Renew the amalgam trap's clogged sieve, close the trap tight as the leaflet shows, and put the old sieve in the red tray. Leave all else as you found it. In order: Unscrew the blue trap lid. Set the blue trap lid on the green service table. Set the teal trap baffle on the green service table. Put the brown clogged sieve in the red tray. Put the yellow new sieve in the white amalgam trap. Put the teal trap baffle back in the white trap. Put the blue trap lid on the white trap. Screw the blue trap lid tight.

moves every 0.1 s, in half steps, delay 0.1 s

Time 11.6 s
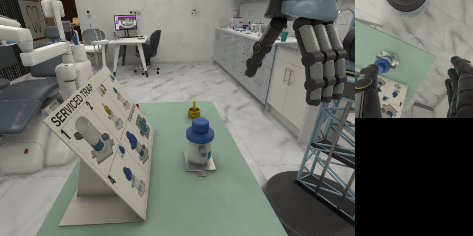C527 R554530356500600500542500409152t500408676i530590678m500590678r470590678e630413428

hold
R491504507500524500500t500503500i500497500m500497500r500497500
R480512515500562500500t500507500i500493500m500493500r500493500
R470520522500590500500t500510500i500490500m500490500r500490500
R468522525500600500500t500510500i500490500m500490500r500490500
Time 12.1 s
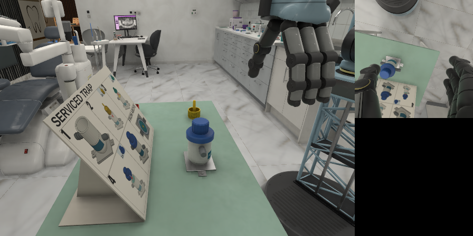C527 R551532358500600500516500401149t500413677i530585679m500585679r470585679e630413427

R466522525500602500500t500509499i500490499m500490499r500490499
R466520525500600500500t500508499i500489499m500489499r500489499
R466520525500600500500t500507500i500489500m500489500r500489500
R466520525500600500500t500506500i500490500m500490500r500490500
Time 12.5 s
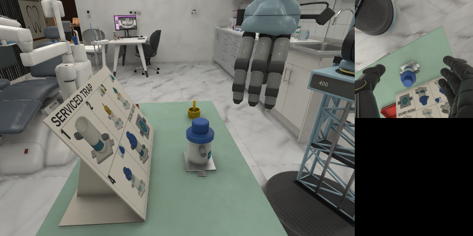C527 R544536363500600500446500416124t500423676i530571678m500571678r470571678e627415424

R466520525500600502500t500507500i500489500m500489500r500489500
R466520525500600502500t500508500i500489500m500489500r500489500
R468520525500600500500t500509499i500488500m500488500r500488500
R466520525500600500500t500509499i500488500m500488500r500488500
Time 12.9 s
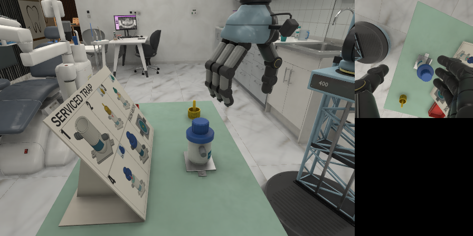C527 R537540368500600500404500472104t500431676i530558678m500558678r470558678e625417420

R466522525502600500500t500509500i500488500m500488500r500488500
R466520525502600502500t500510500i500488500m500488500r500488500
R466520525500602502500t500510500i500489500m500489500r500489500
R466520525500602502500t500511500i500495500m500495500r500495500
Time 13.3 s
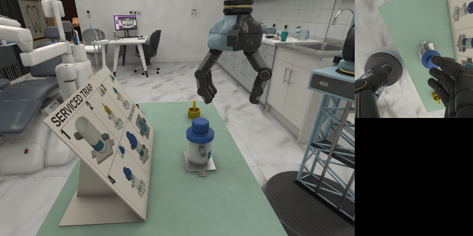C527 R530545373500600500410500543080t500441676i530544678m500544678r470544678e622420415

R468520525500600500500t500510500i500496500m500496500r500496500
R468522525500600500500t500511500
R466522525500600500500t500511500
R466520525502600500500t500506499i500496499m500496499r500496499
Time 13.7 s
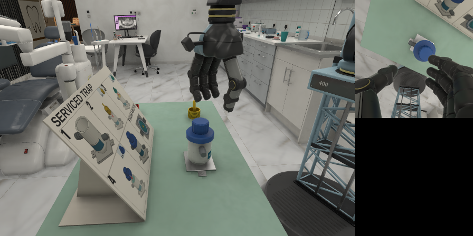C527 R522549379501600499469501595062t500454676i530539678m500539678r470539678e618424408

R468520523502598502500t500501500i500499500m500499500r500499500
R468520523502594502500t500502500
R477514517500568502500t500505500i500499500m500499500r500499500
R489506508500532500500t500512498i500495499m500495499r500495499
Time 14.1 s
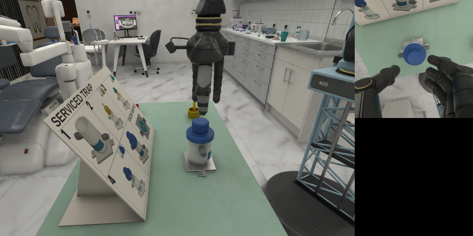C527 R516553383500600500531500595057t500458676i530538678m500538678r470538678e615429402

R498500502500508500500t500501500i500501500m500501500r500501500
hold
R500502500
R500512500500508500500
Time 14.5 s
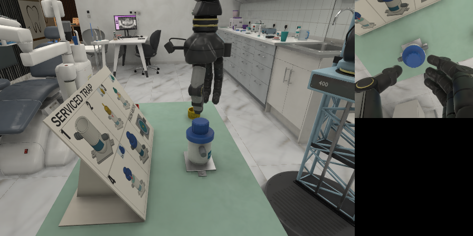C527 R515553383500600500535500594054t500461675i530538678m500538678r470538678e615429401

R498528500500524500500
R498542502500536500500
R500548502500540500500
R500546502502540502500
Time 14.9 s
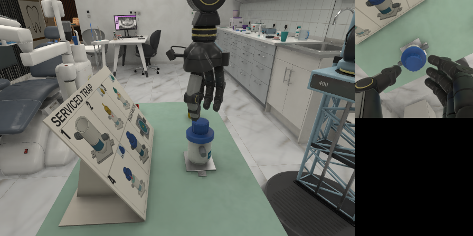C527 R515561383501600500554500584056t500459676i530539678m500539678r470539678e613432397

R500546500502540502500
R500540498500540500500
R502530500500540500500
R500516502500530500500
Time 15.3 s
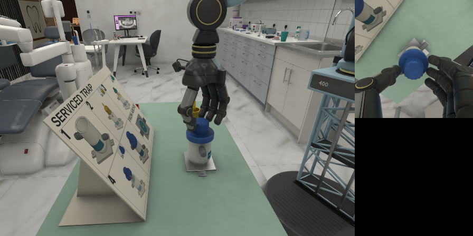C527 R515568383500600500574500568056t500459676i530539678m500539678r470539678e611436393

R502506500500514500500
hold
hold
R500500500
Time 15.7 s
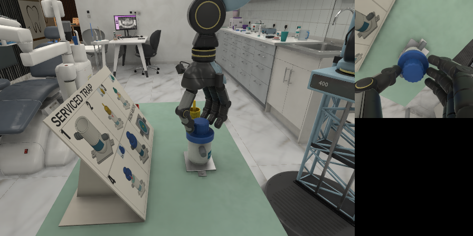C527 R515570383500600500580500560056t500459676i530539678m500539678r470539678e611437391

Rt500504500i500496500m500497500r500497500
R500500500500498500500t500507500i500493500m500493500r500493500
Rt500510500i500490500m500490500r500490500
Rt500505499i500498500m500498500r500498500
Rt500512497i500497499m500496499r500497499
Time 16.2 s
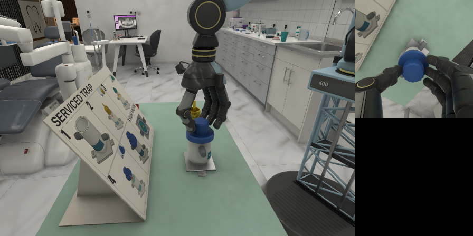C527 R515570383500600500579500561046t500464676i530531678m500533678r470531678e611437391

Rt500520493i500494498m500492497r500494498
Rt500522493i500492498m500490497r500492498
Rt500524493i500490498m500486497r500490498
Rt500523493m500484497
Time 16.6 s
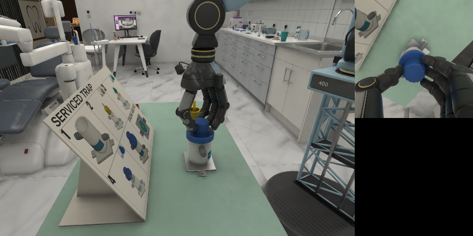C527 R515570383500600500579500561044t500467675i530525676m500534678r470526676e611438391

R503498505500494500500i500495499m500483497r500495499
R505498505500462500500t500521494
R505498505500426500500t500518495i500501501m500484497r500500501
R506498503498402500500t500516496i500502501m500486497r500502501
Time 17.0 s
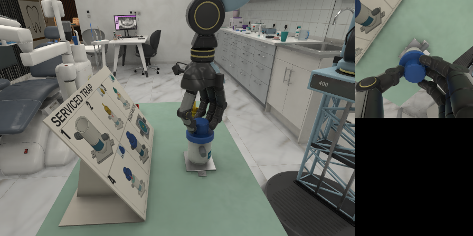C527 R514570383500600500562500578043t500468675i530520675m500534678r470520675e609437394

R506498503498396500500t500515496i500503501m500487497r500503501
R506498503500396500500t500513497i500503501m500488498r500503501
R506498503500396500500t500512497i500503501m500489498r500503501
R504498503500396500500t500511497
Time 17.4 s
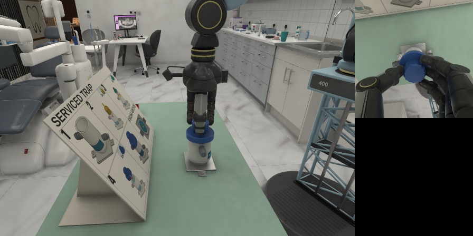C527 R515570383500600500494500600043t500468676i530523677m500534679r470523677e607434402

R503498505498396498500t500510497i500502500r500502500
R503498505498396498500i500502500m500489497r500502500
R501498504500396500500
R501498504500398500500t500511497
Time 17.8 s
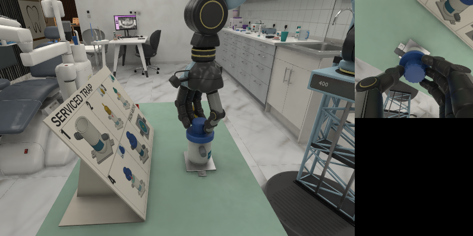C527 R515570383500600500436500577043t500467676i530525677m500534678r470525677e604433408

R502498502498398500500t500513497i500499500r500499500
R499498504498396498500t500513496i500498499m500487497
R499498504500396500500t500515496i500497499m500486497r500497499
R498498502500398500500t500514496
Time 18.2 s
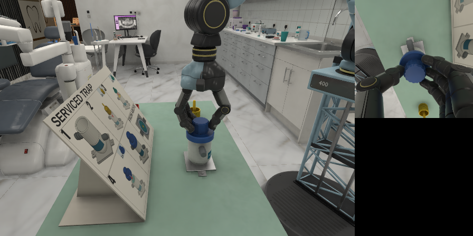C527 R515570383500600500401500514043t500468676i530524676m500535678r470525677e602432416

R498496502498398500500
R496498501498396500500
R496498499500396500500t500512497
R496496499500396500500
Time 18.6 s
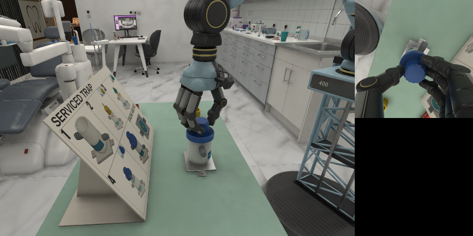C527 R516569384500600500416500445043t500468676i530523676m500535678r470523676e599431424

R494496497500398500500i500501501r500501501
R496498497498398500500t500512497m500487498
R497498495498396500500
R497496495498396500500t500511497m500489498
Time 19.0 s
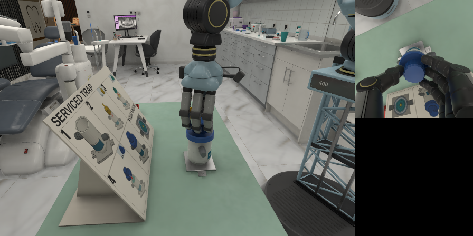C527 R515569384500600500473500404043t500467676i530524677m500534679r470524677e595432432

R497498495500396500500i500501500r500501500
R499498494500396502500t500510497m500490497
R499496494498396502500
R499496494498398500500e477516547
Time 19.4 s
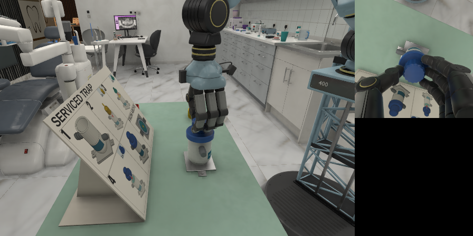C527 R515569384500600500544500410043t500466676i530525677m500533679r470525677e592434440

R499496494500398500500t500513497m500490498
R499496494500396500500t500514497i500499500r500499500
R501496494498406502500t500514496m500489497
R501496494498440500500
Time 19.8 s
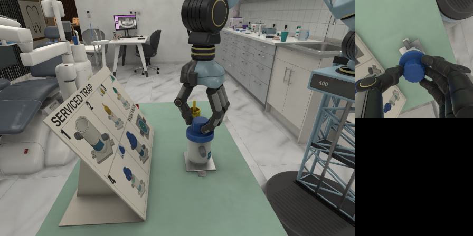C527 R515569384500600501592500462043t500467676i530525677m500533679r470525677e587438448

Rt500512497
Rt500511497m500489497
R503496492i500501500r500501500
Rt500507498m500492498
Rt500502500i500501500m500498500r500501500
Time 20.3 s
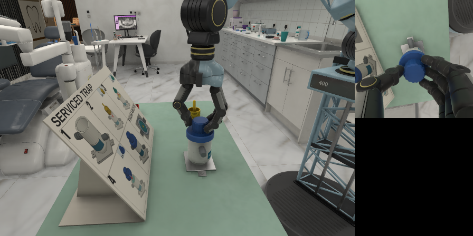C527 R515569384500600500598500478044t500467676i530524677m500534679r470525677e586439452

R503496492500502502500t500499500m500501500
hold
Ri500501500m500501500r500501500
R500500498t500500499i500502500m500502500r500502500
R500500500500508500500t500498500i500504500m500504500r500504500
